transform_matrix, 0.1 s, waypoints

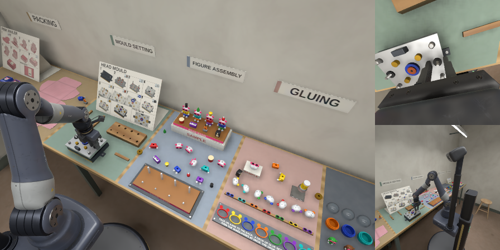R 431 177 864, 1 0 -100, -3 -100 0, 31. Base. Camera 48 -525 1736, 61 29 -74, 43 -90 0
matrix: 1.000 -0.029 0.005 0.431 -0.029 -1.000 0.001 0.177 0.005 -0.002 -1.000 0.864; gripper: 0.031
base: 0.000 0.000 0.000

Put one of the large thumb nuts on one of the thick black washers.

matrix: 1.000 -0.029 0.003 0.431 -0.029 -1.000 -0.001 0.177 0.003 0.001 -1.000 0.866
